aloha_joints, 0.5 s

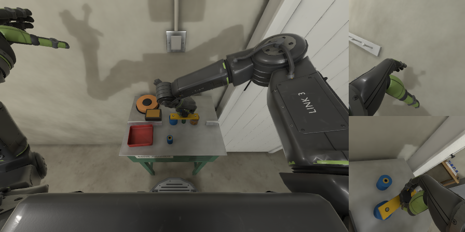R joints 102 5 -118 98 -101 94 -31, 456 -48 88, 0 0 -100, 54 -84 0, 30, tips 15 24 124, 24 69 125, 5 70 125, -10 42 56, -22 42 51. L joints 29 46 18 140 30 -81 85, 461 347 442, 88 -38 -30, -48 -77 -43, 96, tips 15 12 123, 21 -106 124, 4 -106 125, -13 -107 122, -28 -104 102. Torso joints 463. Base. Head 0 54. Camera 95 4 561, 58 0 -81, 0 -100 0
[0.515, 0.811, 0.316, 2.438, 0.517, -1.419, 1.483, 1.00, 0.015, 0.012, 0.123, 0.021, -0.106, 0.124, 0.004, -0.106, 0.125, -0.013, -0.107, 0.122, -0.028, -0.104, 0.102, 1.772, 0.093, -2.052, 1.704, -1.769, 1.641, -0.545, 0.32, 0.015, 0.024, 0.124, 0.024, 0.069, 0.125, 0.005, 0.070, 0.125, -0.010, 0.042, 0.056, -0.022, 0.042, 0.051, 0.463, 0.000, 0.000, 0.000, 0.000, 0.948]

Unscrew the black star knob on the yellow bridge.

[0.507, 0.808, 0.319, 2.440, 0.514, -1.415, 1.481, 1.00, 0.015, 0.012, 0.123, 0.021, -0.106, 0.124, 0.004, -0.106, 0.125, -0.013, -0.107, 0.122, -0.028, -0.104, 0.102, 1.833, 0.416, -2.141, 2.060, -2.293, 1.111, -1.314, 0.16, 0.019, 0.063, 0.108, 0.021, 0.049, 0.118, 0.005, 0.050, 0.117, -0.010, 0.041, 0.057, -0.021, 0.041, 0.052, 0.464, 0.000, 0.000, 0.000, 0.000, 0.948]
